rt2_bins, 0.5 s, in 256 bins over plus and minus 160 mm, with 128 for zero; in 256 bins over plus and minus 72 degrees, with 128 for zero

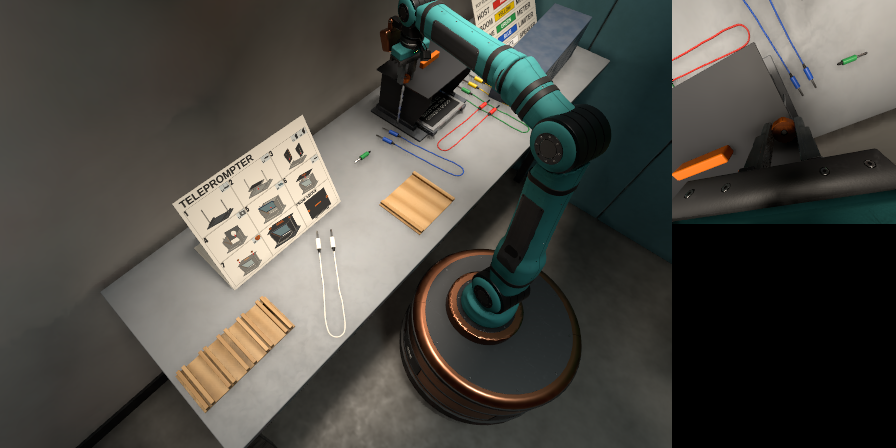R 615 -302 208, 0 0 -100, 39 92 0, 29. Base. Camera 216 742 1058, 29 -46 -84, -85 -53 0

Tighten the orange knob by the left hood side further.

0 128 128 128 128 127 22 210 128 128 128
